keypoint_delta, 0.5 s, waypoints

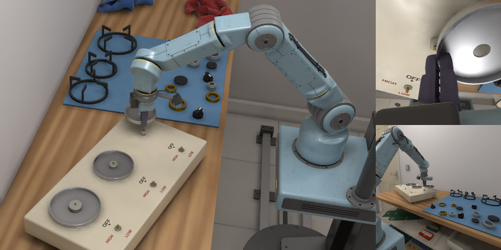R -24 1124 1360, -1 100 0, -24 -1 97, 2. Base. Camera 1252, 6 64 77, 100 -9 0

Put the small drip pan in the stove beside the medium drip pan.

R514520452499500504501500496 B500501500
